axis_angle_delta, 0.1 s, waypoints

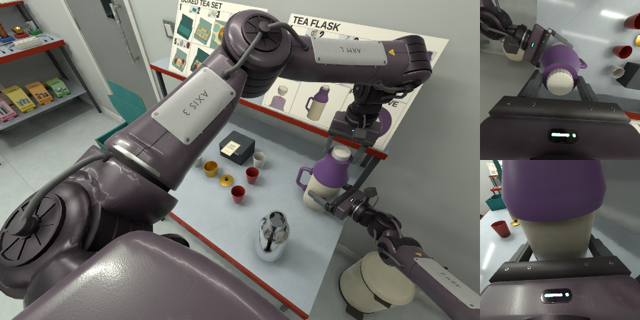R 621 110 92, 24 95 -20, 97 -25 0, 99. L 621 105 259, 0 0 -100, -20 98 0, 68. Base. Head 41 48. Camera 116 52 699, 50 44 -75, 66 -75 0

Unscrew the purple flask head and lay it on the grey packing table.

right position: -0.1 0.0 -0.3; rotation: -0.85 0.52 -0.01 0.9; gripper: 9.0
left position: 0.0 0.0 0.0; rotation: 0.01 0.57 -0.82 0.3; gripper: 9.6
base: 0.0 0.0 0.0
head: -0.5 0.0
